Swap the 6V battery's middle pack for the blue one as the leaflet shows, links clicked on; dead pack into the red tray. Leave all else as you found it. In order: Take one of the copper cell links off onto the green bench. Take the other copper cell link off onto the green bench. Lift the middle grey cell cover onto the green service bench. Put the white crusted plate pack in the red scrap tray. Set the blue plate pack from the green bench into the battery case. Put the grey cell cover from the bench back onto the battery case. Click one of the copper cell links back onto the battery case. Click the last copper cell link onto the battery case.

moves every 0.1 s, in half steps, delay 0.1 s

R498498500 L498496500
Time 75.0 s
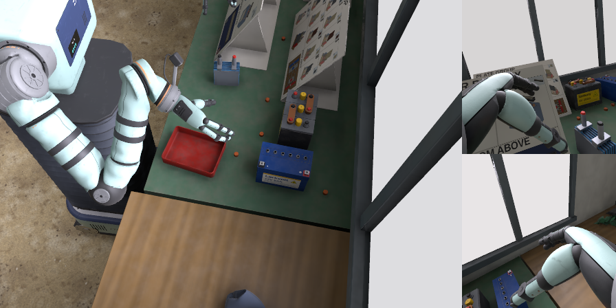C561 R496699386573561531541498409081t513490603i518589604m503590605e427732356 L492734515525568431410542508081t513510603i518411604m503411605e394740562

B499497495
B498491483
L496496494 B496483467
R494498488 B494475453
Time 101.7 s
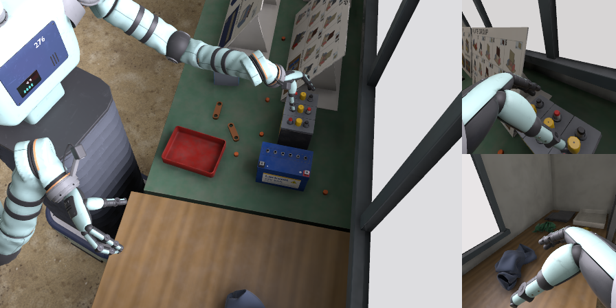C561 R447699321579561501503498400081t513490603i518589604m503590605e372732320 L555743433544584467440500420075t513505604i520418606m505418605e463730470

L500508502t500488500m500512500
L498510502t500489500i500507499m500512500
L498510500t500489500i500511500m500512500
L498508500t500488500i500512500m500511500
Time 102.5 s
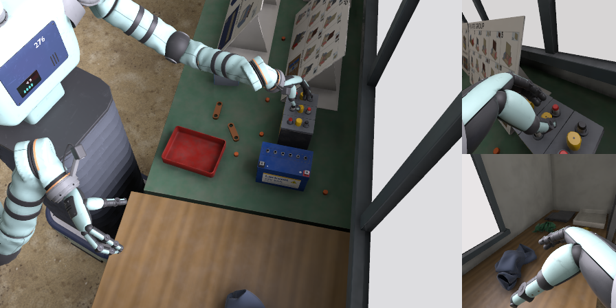C561 R447699321579561501503498400081t513490603i518589604m503590605e372732320 L555748433544584467440500420032t513483605i520439605m505439605e462731470

L498508502t500498500i500501500m500501500
L498508502t500496500i500502500m500502500
L498508502t500492498i500504499m500503499
L498508500t499500500i500501500m500499500
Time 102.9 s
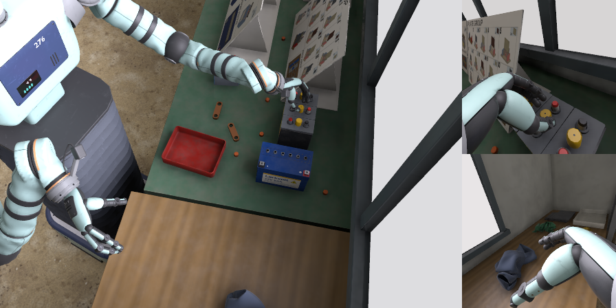C561 R447699321579561501503498400081t513490603i518589604m503590605e372732320 L555751434544584467440500420024t513478604i520442605m505442605e461732471

L498508500i500499500
L498508500t500504501
L498508502
L498506502
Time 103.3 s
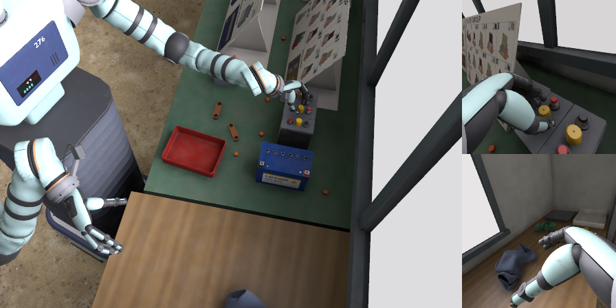C561 R447699321579561501503498400081t513490603i518589604m503590605e372732320 L555753433544584467440500420027t513480605i520441605m505441605e461732471

hold
hold
Lt500496500i500502500m500502500
Lt500494500i500504500m500504500
Lm500504500
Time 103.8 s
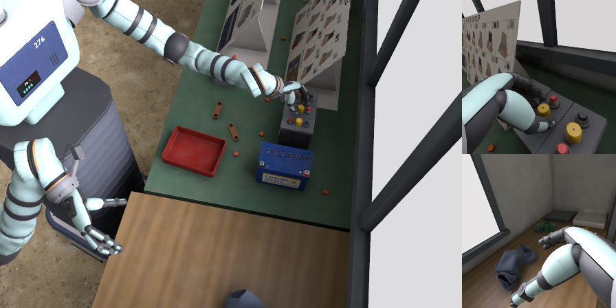C561 R447699321579561501503498400081t513490603i518589604m503590605e372732320 L555754433544584467440500420025t513479605i520442605m506442605e461732471

L498498502500500500500t500495500i500504500m500504500
Lt500495500i500504500m500504500
Lt500501499i500504500m500504500
Lt500501499i500504500m500502500
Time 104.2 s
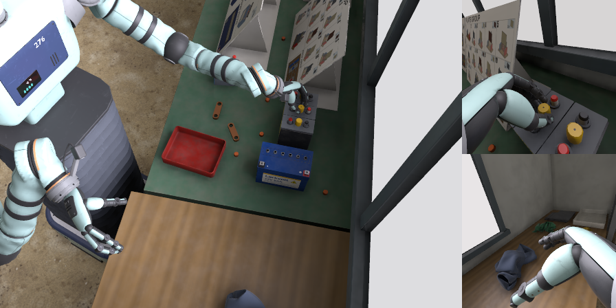C561 R447699321579561501503498400081t513490603i518589604m503590605e372732320 L555754433544584467440500420016t513474605i520447605m506446605e461732471

Li500504500m500499500
hold
Lt500495499i500501499m500502499
Lt500490498i499503499m499505499
Lt501486496i499505498m499507498
hold
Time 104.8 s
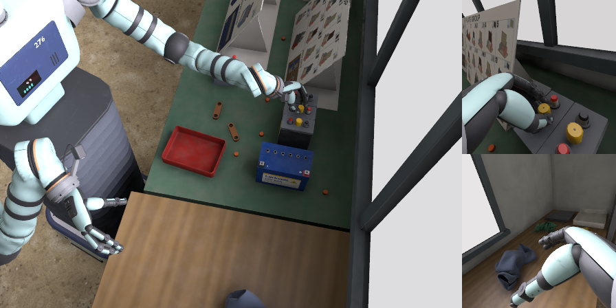C561 R447699321579561501503498400081t513490603i518589604m503590605e372732320 L555754433544584467440500420013t513474604i520449605m505448605e461732471

Li499506498
Lt501489497i499505498
Lt501488497i499506498m500507498
hold
L498494502
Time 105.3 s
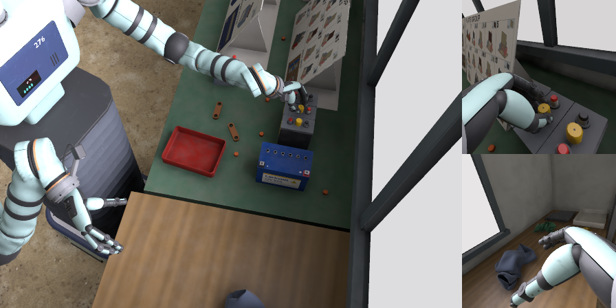C561 R447699321579561501503498400081t513490603i518589604m503590605e372732320 L555754433544584468440500420013t513474604i520450605m505449605e461732471

L498480502t500492498i499503499m500504499
L498462500m500504498e510488500
L494448499
L488440500
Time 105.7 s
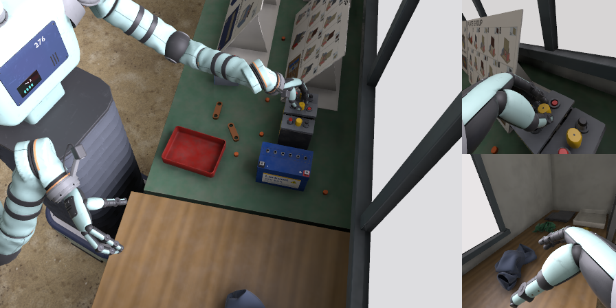C561 R447699321579561501503498400081t513490603i518589604m503590605e371732320 L555747433544584467440500420013t513474604i520449605m506448605e462731471

L468448495
L444460493t500490497i500504499
L421480500t500489497i499505499m499506498
L405500510t501487496i499506498e444552508
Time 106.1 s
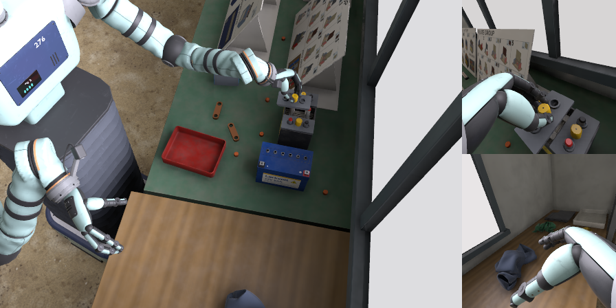C561 R447699321579561501503498400081t513490603i518589604m503590605e372732320 L543739433544584467440500420013t513474604i520449605m505448605e456737469

L407524528e435554526
L418548546t501487496i499507498m500507497e431552544
L434574559i499506498e427544566
L448594565e431534580
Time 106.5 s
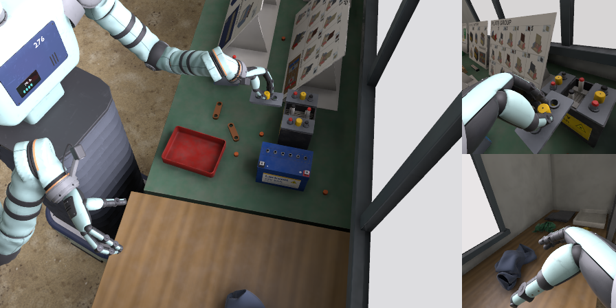C561 R446699321579561502503498400081t513490603i518589604m503590605e371732320 L526749442544584467440501420012t513474604i520450605m505449605e441748480

L464604553e442520574
L478602535e459508556
L489584519e476502535
L493564507e487500518
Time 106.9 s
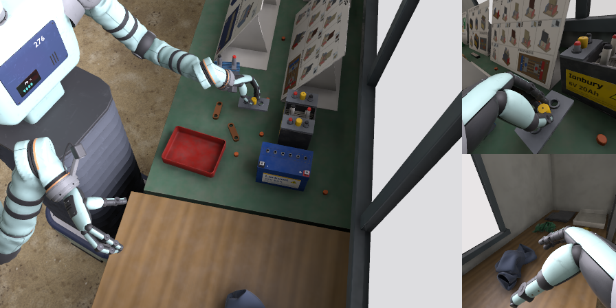C561 R447699321579561501503498400081t513490603i518589604m503590605e372732320 L521771450544584467440500420012t513474604i520450605m505449605e431751493

L495546503e495500509
L498530502t501490497i499504499m500505498
L496514501t500497499i500502499m500502499
Lt500501500i500499500m500499500
